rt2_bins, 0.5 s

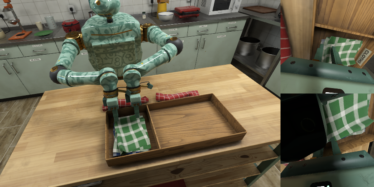R 602 -46 50, 27 0 -96, 96 -1 27, 25. L 602 59 49, 27 -1 -96, 96 -2 27, 25. Base. Camera 1121 11 606, -77 11 -63, 19 98 -6

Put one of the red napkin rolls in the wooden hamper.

0 113 128 153 129 152 128 183 114 128 152 128 151 128 182 128 128 128
